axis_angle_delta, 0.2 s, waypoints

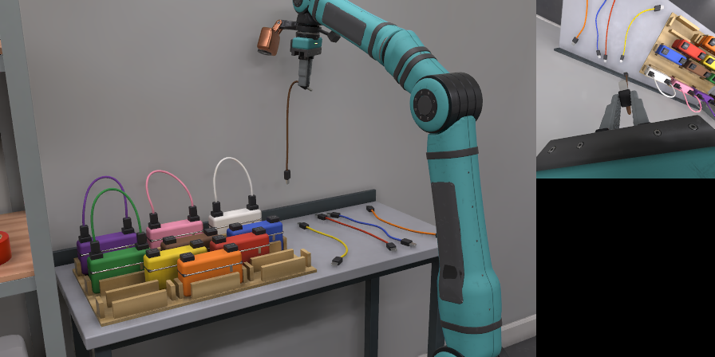R 676 -167 444, 10 4 -99, -32 95 0, 19. Base. Camera -441 1145 645, 67 -69 -27, -72 -69 -3

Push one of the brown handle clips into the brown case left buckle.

position: -0.1 0.0 -0.1; rotation: 0.27 -0.16 -0.95 0.5; gripper: 0.0
base: 0.0 0.0 0.0
